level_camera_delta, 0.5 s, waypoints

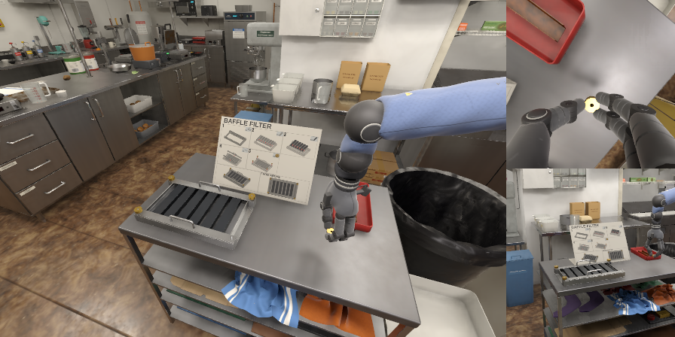R 237 549 444, -1 100 0, 19 0 -98, 14, tips 0 -20 176, 15 18 178, -15 16 177. Head -9 35. Camera 635, 0 58 81, 100 0 0

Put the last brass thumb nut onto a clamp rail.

R401496499499383501486t500509497i500491497m500495498
